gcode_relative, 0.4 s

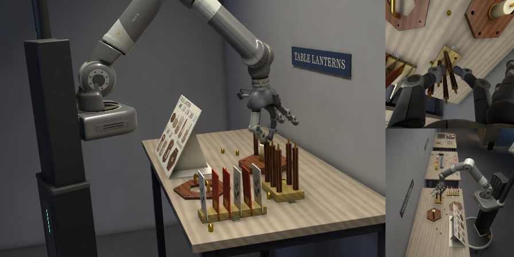R 526 -313 191, 12 2 -99, 97 21 12, 14, tips 0 -20 176, 30 124 157, 0 17 178, -30 125 157. Base. Camera -483 -1592 614, 48 85 -23, 86 -50 -6

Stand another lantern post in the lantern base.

G91 G1 X0.0 Y0.0 Z0.0 A0.0 B0.0 C0.0 S0.0
M100 (thumb) 0.0 5.1 0.0
M100 (middle) 0.0 -5.3 0.1
